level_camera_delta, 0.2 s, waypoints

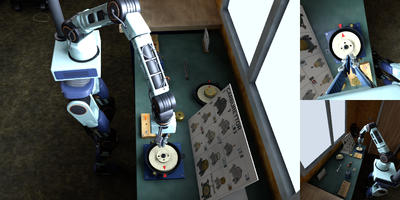R 39 1055 604, 0 100 1, -100 0 -5, 2. Camera 1160, -1 78 62, 100 1 0

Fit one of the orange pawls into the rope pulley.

R522501460499500499498
